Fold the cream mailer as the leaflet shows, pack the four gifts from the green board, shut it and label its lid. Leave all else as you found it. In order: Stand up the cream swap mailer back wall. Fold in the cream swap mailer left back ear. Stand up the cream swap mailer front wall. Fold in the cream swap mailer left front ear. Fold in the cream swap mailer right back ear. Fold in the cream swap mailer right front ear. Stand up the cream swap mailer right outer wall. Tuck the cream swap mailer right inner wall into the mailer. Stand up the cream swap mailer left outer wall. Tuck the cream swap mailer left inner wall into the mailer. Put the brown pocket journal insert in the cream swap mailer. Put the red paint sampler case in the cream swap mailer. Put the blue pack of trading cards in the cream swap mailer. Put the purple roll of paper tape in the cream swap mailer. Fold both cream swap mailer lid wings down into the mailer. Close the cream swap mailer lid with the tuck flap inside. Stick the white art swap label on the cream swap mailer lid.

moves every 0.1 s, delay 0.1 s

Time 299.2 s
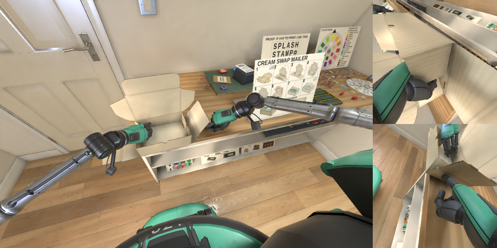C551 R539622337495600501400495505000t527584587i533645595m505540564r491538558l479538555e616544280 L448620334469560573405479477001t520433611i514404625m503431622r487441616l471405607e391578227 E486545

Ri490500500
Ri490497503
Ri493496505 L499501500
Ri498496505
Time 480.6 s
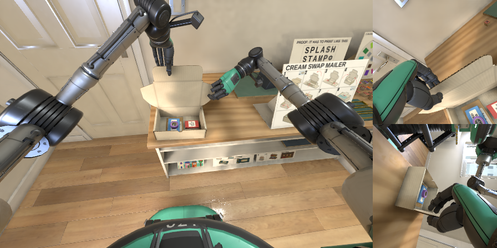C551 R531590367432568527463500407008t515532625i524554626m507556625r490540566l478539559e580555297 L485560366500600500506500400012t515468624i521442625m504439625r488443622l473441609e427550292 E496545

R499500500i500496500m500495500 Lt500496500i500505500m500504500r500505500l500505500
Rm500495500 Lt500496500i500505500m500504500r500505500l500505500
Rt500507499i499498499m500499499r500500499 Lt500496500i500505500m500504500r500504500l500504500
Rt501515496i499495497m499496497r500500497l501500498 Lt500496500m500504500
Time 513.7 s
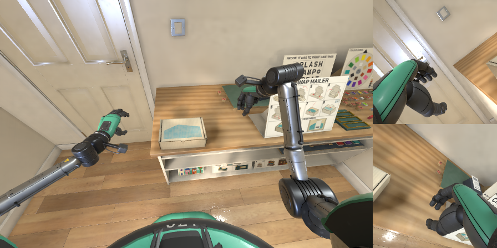C548 R562591352500600492502508600027t515526625i524568625m506568626r490540566l479539560e580594268 L429609348503576564496565424061t515491624i521415625m504415626r488414621l472412610e384574226 E496545

R500491500e503483494 L500491499e522511485
Le517512490
hold
L500500501
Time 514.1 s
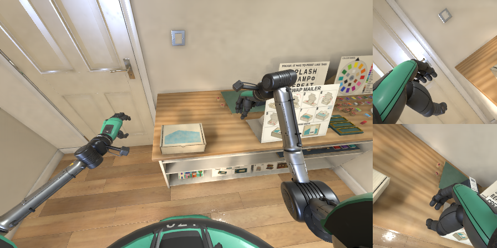C547 R562594353500600491502509600027t515526625i524568625m506568626r490540566l479539560e580594268 L429612349503576564497564424061t515491624i521415625m504415626r488414621l472412610e390582223 E496545

R500499501
hold
Re504498500
Re520491499
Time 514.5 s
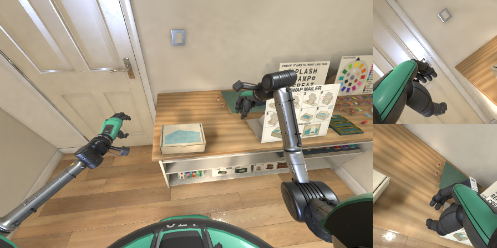C547 R562594353500600491502509600027t515526625i524568625m506568626r490540566l479539560e581594268 L429612349503576564497564424061t515491624i521415625m504415626r488414621l472412610e390582223 E496545

Re536483498
Re543476498
Re542472499
Re540468499
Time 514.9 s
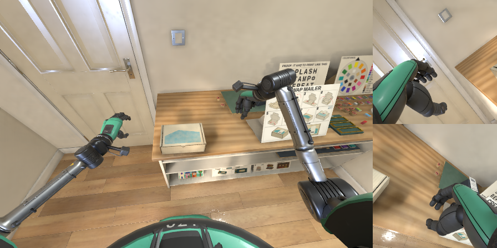C547 R562593353501600492502508600027t515526625i524568625m506568626r490540566l479539560e596585267 L429612349503576564497565424061t515491624i521415625m504415626r488414621l472412610e390582223 E496545

Re536466499
Re532464500
Re529463500
Re525463501
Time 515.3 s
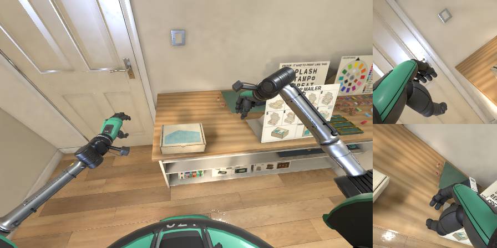C547 R562594353501600492502508600027t515526625i524568625m506568626r490540566l479539560e609571267 L429612349503576564497565424061t515491624i521415625m504415626r488414621l472412610e390582223 E496545

Re520464501
Re516466501
Re513468501
R500500499e511470501
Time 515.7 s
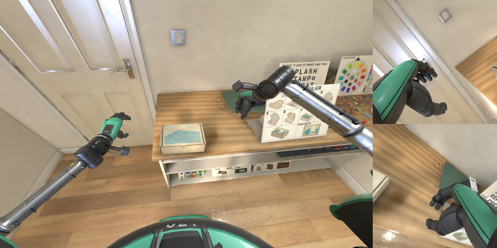C547 R562594353500600492502508600027t515526625i524568625m506568626r490540566l479539560e616557268 L429612349503576564497565424061t515491624i521415625m504415626r488414621l472412610e390582223 E496545

Re509474500
Re506474502
Re505477501
Re504478501
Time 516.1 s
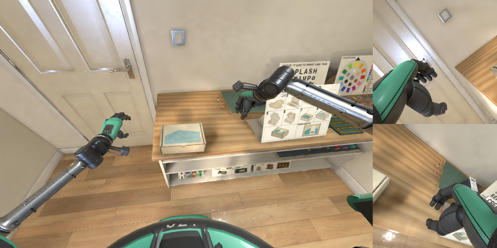C547 R562594353500600492502508600027t515526625i524568625m506568626r490540566l479539560e619547269 L429612349503576564497565424061t515491624i521415625m504415626r488414621l472412610e390582223 E496545

Re502480502
Re502482501
hold
hold
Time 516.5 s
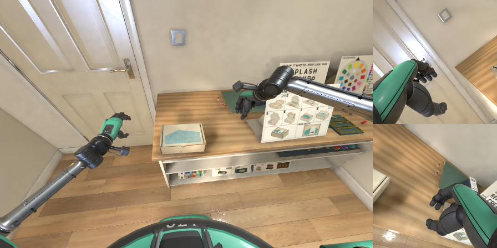C547 R562593353500600492502508600027t515526625i524568625m506568626r490540566l479539560e620540269 L429612349503576564497565424061t515491624i521415625m504415626r488414621l472412610e390582223 E496545

hold
hold
E496501
E477501
E446502
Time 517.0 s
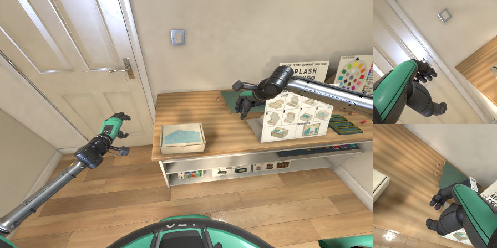C547 R560593354500600492500508600027t515526625i524568625m506568626r490540566l479539560e619540271 L427612348502576564498565424061t515491624i521415625m504415626r488414621l472412610e390582221 E495545

E411504
E382505
E367506
E369505
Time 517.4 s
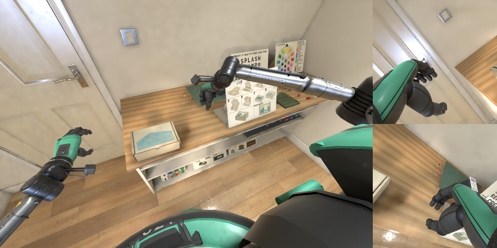C548 R495593367504600493454508588027t515526625i524568625m506568626r490540566l479539560e586540321 L380611300472576558534565431061t515491624i521415625m504415626r488414621l472412610e406582171 E467546

E389505
E423503
hold
hold
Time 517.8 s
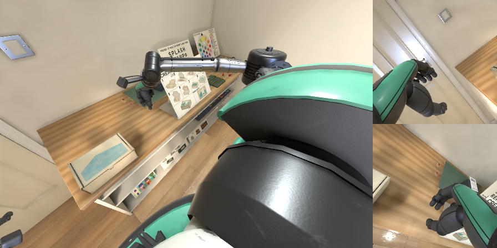C548 R452593359506600494429508570027t515526625i524568625m506568626r490540566l479539560e553540343 L363611259455576546553565445061t515491624i521415625m504415626r488414621l472412610e429582145 E449547

hold
hold
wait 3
B500499501
B499497504
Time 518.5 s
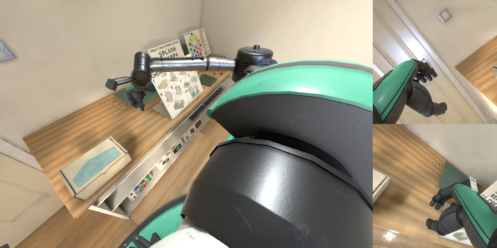C548 R449593358506600495427508568027t515526625i524568625m506568626r490540566l479539560e550540345 L363611256454576545554565446061t515491624i521415625m504415626r488414621l472412610e431582143 E448547

B497494509
B495491513
B493488518
B492484522
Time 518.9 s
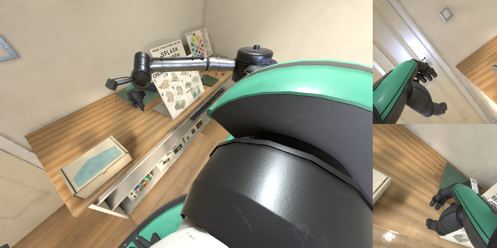C548 R449593358506600495427508568027t515526625i524568625m506568626r490540566l479539560e551540345 L363611256454576545554564446061t515491624i521415625m504415626r488414621l472412610e433582143 E448547

B490481527
B489478530
B488475535
B487472539
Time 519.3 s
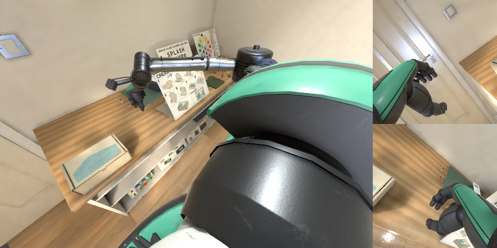C548 R449593358506600495427508568027t515526625i524568625m506568626r490540566l479539560e550540346 L363611256454576545554565446061t515491624i521415625m504415626r488414621l472412610e434582143 E448547

B485470543
B484467546
B483464550
B482462553
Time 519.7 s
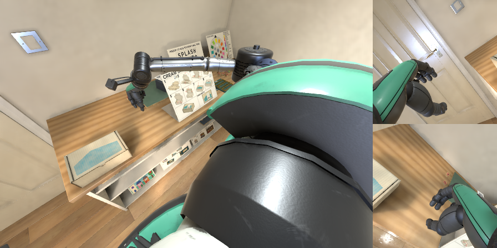C548 R449593358506600495427508568027t515526625i524568625m506568626r490540566l479539560e550540347 L363611257454576545554565446061t515491624i521415625m504415626r488414621l472412610e435582143 E448547

B480460556
B480458559
B479456562
B479454564
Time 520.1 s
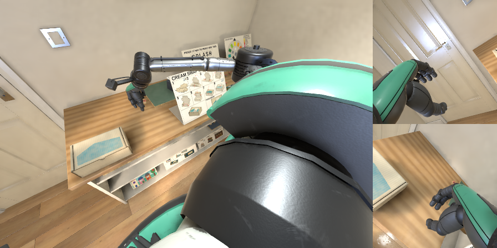C548 R449593358506600495427508568027t515526625i524568625m506568626r490540566l479539560e550540345 L363611257454576546554565446061t515491624i521415625m504415626r488414621l472412610e431582144 E448547

B478452566
B478451568
B477450570
B477449571
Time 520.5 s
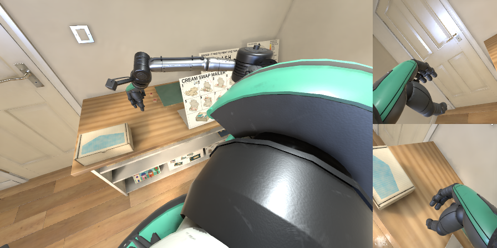C548 R449593358506600495427508568027t515526625i524568625m506568626r490540566l479539560e550540347 L363611256454576545554565446061t515491624i521415625m504415626r488414621l472412610e435582143 E448547

B476448572
B476448573
B476447573
B476447573
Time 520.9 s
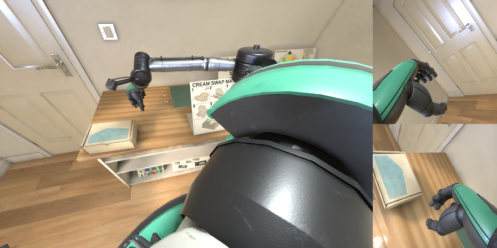C548 R449593358506600495427508568027t515526625i524568625m506568626r490540566l479539560e550540345 L363611257454576546554565446061t515491624i521415625m504415626r488414621l472412610e431582144 E448547

B476447573
B476448573
B477448572
B477449571
